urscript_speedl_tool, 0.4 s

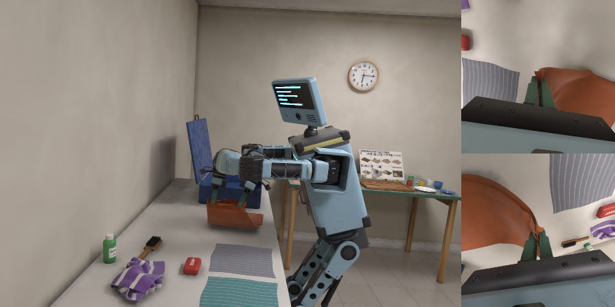R 78 487 1529, -38 92 -10, -7 -13 -99, 7. L -56 485 1538, -17 98 -12, 6 13 99, 5. Base. Camera 662, 1 16 99, 100 -6 0

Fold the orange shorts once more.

speedl(in_tool([0.000, 0.000, 0.000, 0.00, 0.00, 0.00]), a=5) # right
rq_move(244) # right
speedl(in_tool([-0.001, 0.000, 0.001, 0.00, 0.00, 0.00]), a=5) # left
rq_move(255) # left
set_base([0.000, 0.030, 0.000])
